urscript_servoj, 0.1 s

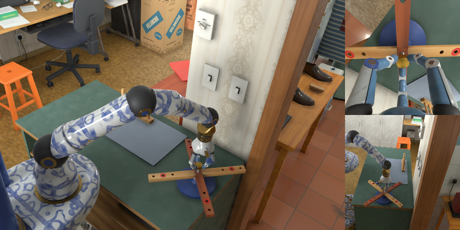R joints 47 51 23 79 -21 55 -126, 528 -294 114, 0 1 -100, -29 96 1, 25, tips 0 -19 146, 18 10 147, -19 11 146. Torso joints 580. Base. Camera -348 -728 1114, 65 44 -61, 61 -79 8
servoj([0.8133, 0.8864, 0.4045, 1.3843, -0.3740, 0.9555, -2.1909])
rq_move(210)
set_thumb([0.000, -0.019, 0.146])
set_index([0.018, 0.010, 0.147])
set_middle([-0.019, 0.011, 0.146])
set_torso([0.580])
set_base([0.000, 0.000, 0.0000])

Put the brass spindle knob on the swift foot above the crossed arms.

servoj([0.8188, 0.8908, 0.4025, 1.3871, -0.3762, 0.9482, -2.1960])
rq_move(236)
set_thumb([0.000, -0.006, 0.140])
set_index([-0.001, -0.001, 0.137])
set_middle([-0.002, 0.001, 0.137])
